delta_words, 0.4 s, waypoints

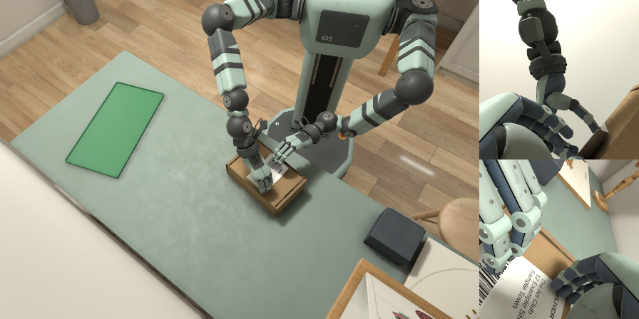R 40 949 453, 0 100 -1, 54 -1 -84, 43, tips 13 11 105, 18 66 105, 4 67 105, -10 70 102. L 93 936 515, -60 61 -52, 49 79 36, 20, tips 13 -21 105, 18 -53 105, 3 -53 105, -10 -57 102. Base. Camera 1878, -2 88 48, 100 3 0

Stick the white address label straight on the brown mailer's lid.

R left 1 down 8 away 2 tipaway 1 close 4t500503500i500500500m500499500r500500500 L right 13 away 12 tipaway 0 close 2t499497500i501500500m500500500r500504500 B500500501
